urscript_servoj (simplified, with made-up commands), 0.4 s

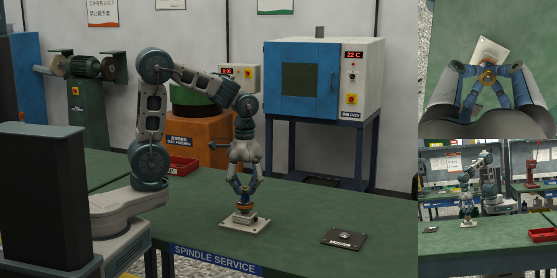R joints 26 27 -1 124 0 57 -26, 381 -306 125, 0 0 -100, 89 -46 0, 30, tips 0 -24 156, 24 0 157, 0 25 157, -25 0 157. Torso joints 559. Base. Camera -1013 -762 678, 89 37 -26, 37 -93 -2
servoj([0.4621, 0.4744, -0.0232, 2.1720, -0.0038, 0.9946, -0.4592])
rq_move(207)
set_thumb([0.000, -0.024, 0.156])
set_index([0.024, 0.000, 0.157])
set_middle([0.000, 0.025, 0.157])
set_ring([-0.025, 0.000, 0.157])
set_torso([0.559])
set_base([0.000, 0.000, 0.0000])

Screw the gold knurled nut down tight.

servoj([0.3328, 0.6661, 0.0133, 2.1281, -0.0056, 0.9976, 0.4433])
rq_move(231)
set_thumb([0.000, 0.003, 0.140])
set_index([-0.015, 0.000, 0.128])
set_middle([0.000, -0.016, 0.127])
set_ring([0.016, 0.000, 0.127])
set_base([0.000, 0.000, -0.0001])
